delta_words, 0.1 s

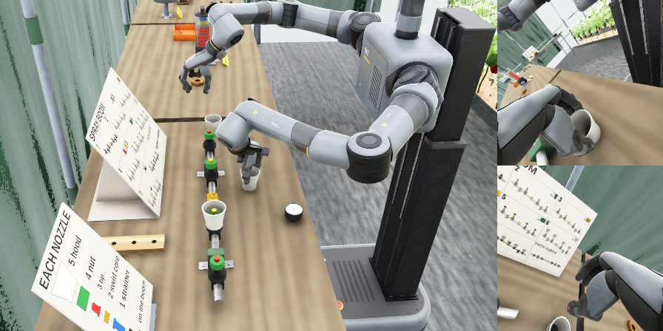R -153 677 1396, 0 100 1, -98 0 19, 39, tips 17 18 124, 26 74 124, 6 75 124, -13 41 66. L 23 810 1120, 0 100 0, -32 0 -95, 47, tips 17 -14 123, 26 -77 125, 6 -77 124, -13 -40 59. Base. Camera 1716, 1 57 82, 100 -2 0

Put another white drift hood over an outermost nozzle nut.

R right 0 open 1t500500500i500500500m500500500r500500500 L left 2 up 25 near 7 ccw 2 close 15t501486498i499507499m500507498r500499498 B500500500
